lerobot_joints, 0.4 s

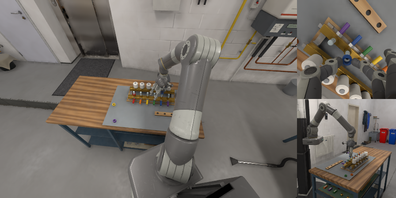R joints 40 39 22 97 -36 54 -124, 587 -236 143, 1 -3 -100, -20 98 -3, 20, tips 0 -21 175, 30 100 175, 0 22 177, -30 95 176. Torso joints 837. Base. Head -22 51. Camera 11 127 861, 58 -24 -77, -38 -92 0
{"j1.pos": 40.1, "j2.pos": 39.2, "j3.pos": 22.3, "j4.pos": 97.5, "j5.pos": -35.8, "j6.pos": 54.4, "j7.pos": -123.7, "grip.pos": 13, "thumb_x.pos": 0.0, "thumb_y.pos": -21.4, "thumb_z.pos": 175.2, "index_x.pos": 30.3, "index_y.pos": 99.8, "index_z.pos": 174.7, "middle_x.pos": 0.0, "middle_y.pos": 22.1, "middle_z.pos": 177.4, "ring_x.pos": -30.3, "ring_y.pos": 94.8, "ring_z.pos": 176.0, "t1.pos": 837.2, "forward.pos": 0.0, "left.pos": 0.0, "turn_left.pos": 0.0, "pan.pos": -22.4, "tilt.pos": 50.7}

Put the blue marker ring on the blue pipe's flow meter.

{"j1.pos": 40.0, "j2.pos": 39.5, "j3.pos": 22.2, "j4.pos": 97.4, "j5.pos": -35.9, "j6.pos": 54.6, "j7.pos": -123.8, "grip.pos": 4, "thumb_x.pos": 0.0, "thumb_y.pos": -16.1, "thumb_z.pos": 173.6, "index_x.pos": 30.3, "index_y.pos": 99.7, "index_z.pos": 174.8, "middle_x.pos": 0.0, "middle_y.pos": 15.4, "middle_z.pos": 175.2, "ring_x.pos": -30.3, "ring_y.pos": 95.5, "ring_z.pos": 176.0, "t1.pos": 837.2, "forward.pos": 0.2, "left.pos": 0.0, "turn_left.pos": 0.0, "pan.pos": -22.3, "tilt.pos": 50.7}
